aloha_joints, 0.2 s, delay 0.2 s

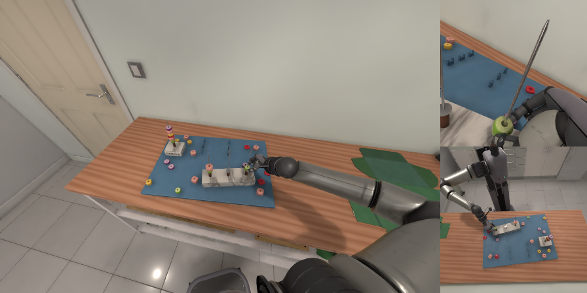R joints 133 85 28 122 52 32 -94, 479 -233 102, 16 47 -87, 95 -32 0, 8, tips 14 25 104, 13 53 105, 6 37 53, -8 37 47. Torso joints 821. Base. Camera 129 -21 635, 68 -16 -71, -23 -97 0
[2.329, 1.479, 0.486, 2.135, 0.908, 0.556, -1.637, 0.10, 0.014, 0.025, 0.104, 0.013, 0.053, 0.105, 0.006, 0.037, 0.053, -0.008, 0.037, 0.047, 0.821, 0.000, 0.000, 0.000]

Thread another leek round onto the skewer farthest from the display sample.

[2.302, 1.457, 0.479, 2.125, 0.864, 0.530, -1.589, 0.00, 0.014, 0.024, 0.104, 0.014, 0.053, 0.105, 0.006, 0.037, 0.053, -0.008, 0.037, 0.047, 0.820, 0.000, 0.000, 0.000]
